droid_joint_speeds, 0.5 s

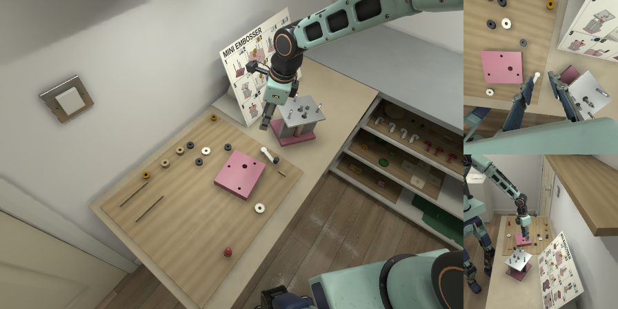R joints 3 39 22 98 -20 41 -38, 557 132 171, 9 4 -99, 92 -39 7, 40. Torso joints 432. Base. Camera 68 356 743, 54 -14 -83, -18 -98 4

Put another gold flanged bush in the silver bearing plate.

[-0.50, 0.38, -0.32, -0.42, 0.11, -0.19, 0.95, 0.71, 0.000, 0.000, 0.000, 0.000]
